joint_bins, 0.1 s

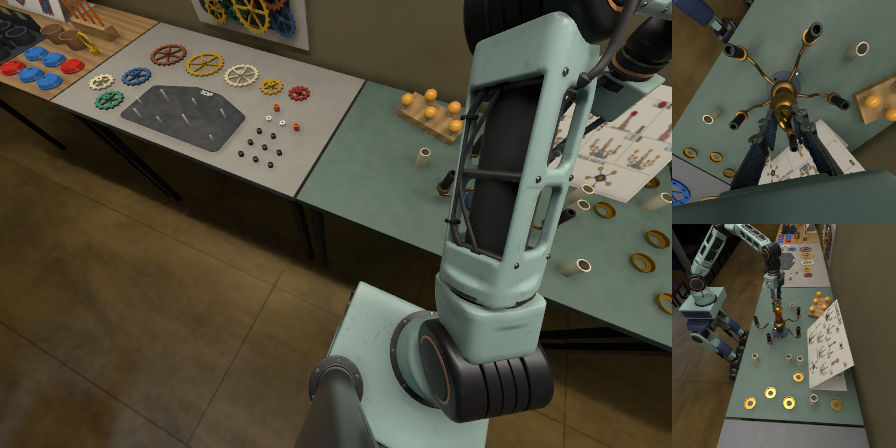R joints -33 45 -70 90 43 76 169, 537 -103 250, 0 0 -100, 53 85 1, 25. Torso joints 367. Base. Camera -24 161 682, 40 18 -90, 42 -91 0

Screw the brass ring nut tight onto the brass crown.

128 128 128 128 128 128 129 99 128 128 128 128
